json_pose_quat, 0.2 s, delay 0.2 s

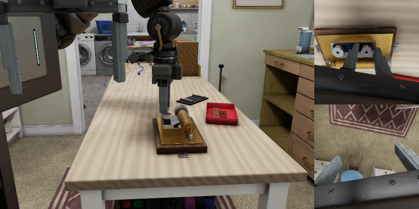R 500 -291 240, 0 0 -100, 71 71 0, 110. L 498 117 78, 0 0 -100, -12 99 0, 31. Camera 700 -572 307, -29 91 -30, 95 31 0
{"right": {"position": [0.500, -0.291, 0.240], "rotation": [0.000, -0.382, -0.924, -0.001], "gripper": 0.110}, "left": {"position": [0.498, 0.117, 0.078], "rotation": [0.000, 0.062, -0.998, -0.002], "gripper": 0.031}}

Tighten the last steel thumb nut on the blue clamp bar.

{"left": {"position": [0.498, 0.117, 0.079], "rotation": [0.001, 0.272, -0.962, -0.002]}}
